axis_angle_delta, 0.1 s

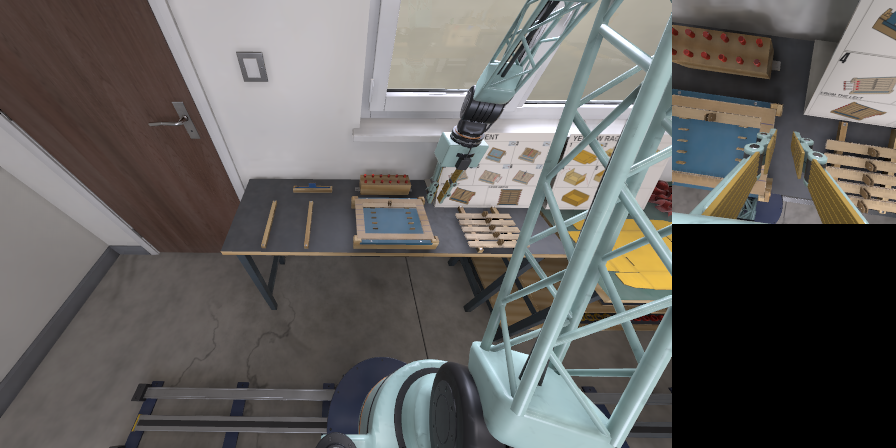R 692 -177 111, 1 2 -100, -1 -100 -2, 30. Base. Head 0 50. Camera 57 210 707, 64 0 -77, 0 -100 0

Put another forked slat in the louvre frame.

position: -0.6 -6.6 -0.3; rotation: -0.99 0.11 -0.05 1.1
base: 0.0 0.0 0.0
